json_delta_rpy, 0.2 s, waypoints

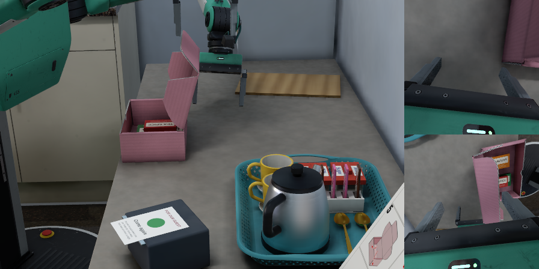R 613 26 1085, -2 -1 -100, -91 -41 2, 110. L 572 178 856, 10 -42 -90, -92 -38 8, 110. Base. Camera 1208 -1266 1460, -39 83 -41, 91 42 -3

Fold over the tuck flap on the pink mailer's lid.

{"right": {"position": {"x": 0.9, "y": 18.9, "z": -12.7}, "rotation": {"roll": 0.2, "pitch": -1.0, "yaw": 0.0}, "grip": 0.64}, "left": {"position": {"x": 0.4, "y": 1.2, "z": -0.8}, "rotation": {"roll": -0.1, "pitch": 0.1, "yaw": 0.0}}}
